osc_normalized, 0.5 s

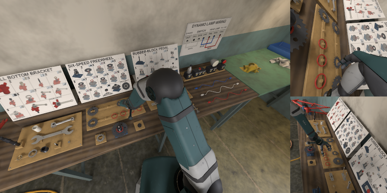R 497 357 85, 37 -17 -91, 35 94 -3, 81, tips 15 -1 124, 21 94 126, 4 95 125. Base. Camera 17 181 796, 64 7 -77, 10 -99 0

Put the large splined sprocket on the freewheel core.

[0.499, -0.081, -0.188, -0.055, -0.114, -0.016, -0.68, 0.000, 0.000, 0.000, 0.000, 0.000, 0.000, 0.000, 0.000, 0.000, 0.000, 0.000, 0.000]
